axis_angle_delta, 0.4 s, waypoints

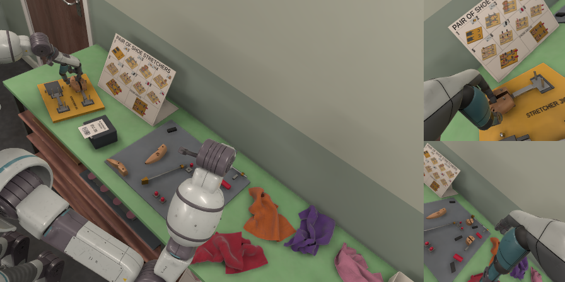R 466 -672 359, 0 0 -100, 100 0 0, 119, tips 21 -14 152, 30 130 154, 6 130 155. L 813 297 67, -4 3 -100, -90 44 5, 16, tips 23 -32 153, 24 -81 155, 9 -56 79. Base. Camera -226 -877 1303, 64 22 -74, 46 -88 13

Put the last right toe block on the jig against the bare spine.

right position: 0.0 0.0 0.0
left position: -0.4 -0.7 4.4; gripper: 2.1; thumb: -0.2 0.4 0.0; index: -0.2 -0.8 -0.1; middle: 0.0 0.1 1.0
base: 0.0 0.0 0.0
